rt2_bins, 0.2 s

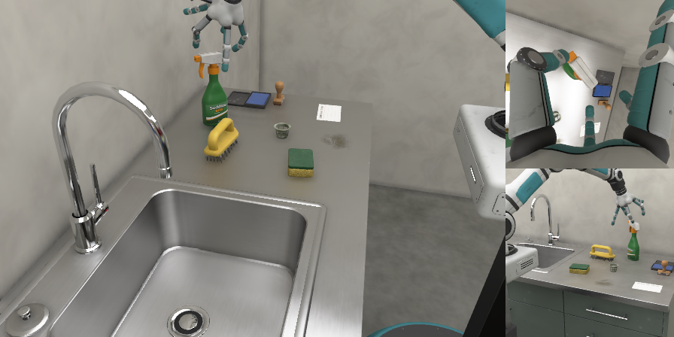R 799 -297 262, 41 -29 -86, -62 -78 -3, 106, tips 0 -60 146, 111 -36 131, 38 52 146, -35 48 147, -112 -36 130. Camera 396 866 607, 20 -82 -53, -97 -25 1

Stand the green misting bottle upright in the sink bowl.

0 131 116 134 121 137 168 112 128 134 128 128 128 128 125 124 128 131 123 128 128 128 128
